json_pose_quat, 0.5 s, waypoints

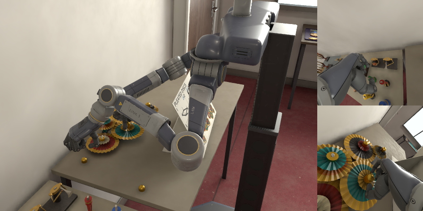R 502 31 863, -1 0 -100, 8 -100 0, 22, tips 12 21 107, 17 73 108, 7 44 67, -10 40 59, -21 40 53. L 437 465 1045, 0 1 -100, -79 -61 0, 22, tips 16 -21 107, 17 -73 108, 6 -43 74, -10 -40 66, -21 -39 59. Base. Camera -148 1166 1735, 34 -79 -50, -92 -40 0
{"right": {"position": [0.502, 0.031, 0.863], "rotation": [0.000, 0.999, 0.041, -0.003], "gripper": 0.022, "thumb": [0.012, 0.021, 0.107], "index": [0.017, 0.073, 0.108], "middle": [0.007, 0.044, 0.067], "ring": [-0.010, 0.040, 0.059], "little": [-0.021, 0.040, 0.053]}, "left": {"position": [0.437, 0.465, 1.045], "rotation": [0.003, -0.897, 0.442, 0.003], "gripper": 0.022, "thumb": [0.016, -0.021, 0.107], "index": [0.017, -0.073, 0.108], "middle": [0.006, -0.043, 0.074], "ring": [-0.010, -0.040, 0.066], "little": [-0.021, -0.039, 0.059]}, "base": [0.000, 0.000, 0.000]}

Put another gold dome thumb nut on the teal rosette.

{"right": {"position": [0.522, 0.009, 0.904], "rotation": [0.001, 0.999, 0.045, 0.000], "gripper": 0.023, "thumb": [0.016, 0.021, 0.106], "index": [0.017, 0.073, 0.107], "middle": [0.007, 0.044, 0.073], "ring": [-0.010, 0.040, 0.064], "little": [-0.022, 0.040, 0.058]}, "left": {"position": [0.429, 0.446, 1.049], "rotation": [0.001, -0.801, 0.599, 0.002], "middle": [0.006, -0.044, 0.073]}, "base": [0.000, -0.001, 0.000]}
